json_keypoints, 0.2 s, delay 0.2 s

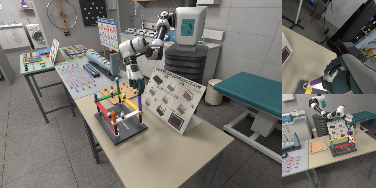R 650 -125 1067, 0 0 -100, 71 71 0, 16, tips 16 31 124, 24 61 126, 7 61 125, -10 43 56, -22 41 51. Base. Camera 1278 183 1466, -77 -37 -52, -41 91 -4
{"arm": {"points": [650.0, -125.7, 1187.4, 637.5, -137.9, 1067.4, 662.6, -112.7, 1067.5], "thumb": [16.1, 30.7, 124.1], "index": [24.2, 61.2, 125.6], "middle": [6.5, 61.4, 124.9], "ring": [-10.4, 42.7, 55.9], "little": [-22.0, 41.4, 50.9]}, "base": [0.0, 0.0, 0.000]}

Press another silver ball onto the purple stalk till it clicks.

{"arm": {"points": [649.9, -125.5, 1182.6, 642.9, -132.2, 1062.6, 657.0, -118.0, 1062.7], "thumb": [18.0, 61.2, 111.1], "index": [20.8, 45.1, 118.6], "middle": [5.0, 46.0, 118.0], "ring": [-10.1, 42.6, 56.3], "little": [-21.5, 41.6, 51.2]}, "base": [-0.1, 0.0, 0.000]}
